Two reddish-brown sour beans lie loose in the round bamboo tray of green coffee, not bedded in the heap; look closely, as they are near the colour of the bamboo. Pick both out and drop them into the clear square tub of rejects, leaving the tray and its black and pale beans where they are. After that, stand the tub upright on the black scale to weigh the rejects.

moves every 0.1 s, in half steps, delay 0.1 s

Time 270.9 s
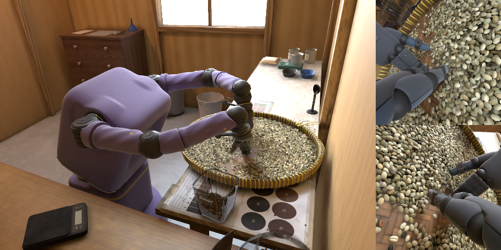C529 R539656464518593467525528593023t562575574i526613600m507613600e458623443 L546655501530593521516473595023t563425573i526387600m507387600e514617582

L497498506i500499500
L498498504i500499500
L498498504
Li500501500
hold
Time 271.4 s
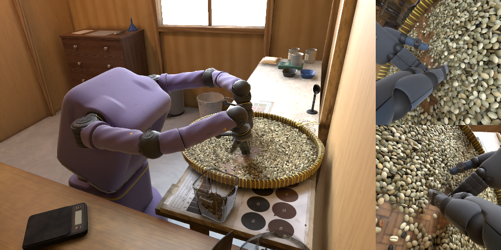C529 R539656464518593467525528593023t562575574i526613600m507613600e458623443 L546655502530593521516473595023t563425573i526386600m507386600e515617583

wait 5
R498498504
hold
L498498500
R496496502 L498500500
hold
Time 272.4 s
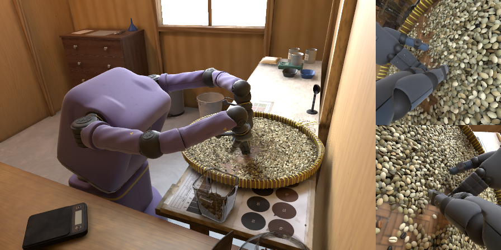C529 R539656465518593467525528593023t562575574i526613600m507613600e458623443 L546655502530593521516473595022t563425573i526387600m507387600e515617583

hold
L498500500i500499500
hold
hold
Ri500501500
